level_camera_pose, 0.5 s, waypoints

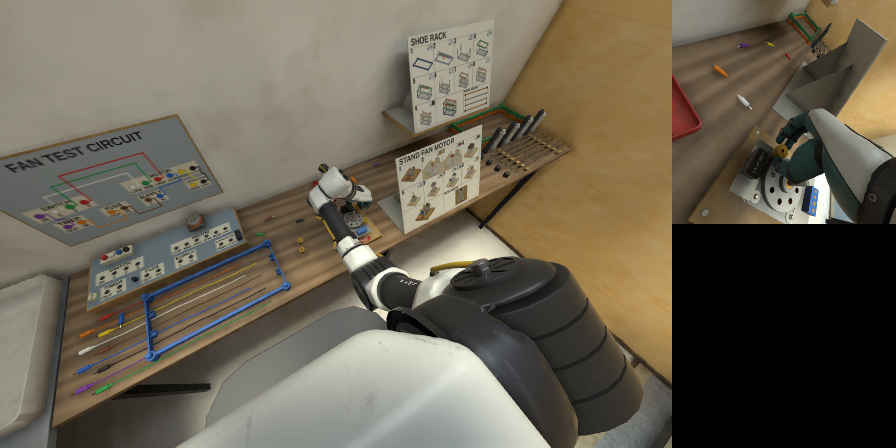R 77 661 541, 0 100 -1, 84 0 54, 19, tips 14 30 124, 24 65 125, 5 64 124, -10 42 58, -22 40 52. Base. Head -29 55. Camera 1553, 0 82 57, 100 0 0
R519665385500600499584500554019t500500500i500500500m500500500r500500500l500500500 B500500500 E500500

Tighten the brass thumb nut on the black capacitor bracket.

R520665385500600500482500598019i500499500m500499500l501500500
